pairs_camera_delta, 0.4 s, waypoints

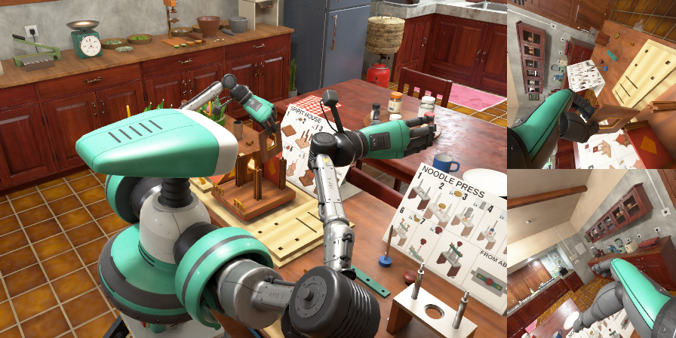R 318 -96 929, 52 -25 82, 84 -2 -54, 96, tips 15 -12 123, 21 106 124, 4 106 125, -13 107 122, -28 104 102. L 56 -135 1515, 42 54 73, -65 -39 66, 2, tips 15 -37 124, 23 -54 125, 6 -54 125, -10 -42 56, -22 -42 51. Base. Camera 986, 0 -86 -51

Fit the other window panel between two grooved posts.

R: position x=+1 y=+0 z=+0 | L: position x=-8 y=+1 z=+3 rotation rx=+0.0 ry=+2.6 rz=+1.5 grip=-2 thumb thumb_x=+0 thumb_y=-9 thumb_z=-2 index index_x=-1 index_y=+5 index_z=-2 middle middle_x=+0 middle_y=+4 middle_z=-1 ring ring_x=+0 ring_y=-1 ring_z=+0 little little_x=+1 little_y=+0 little_z=+1 | base forward=+0 left=+0 turn_left=+0.0
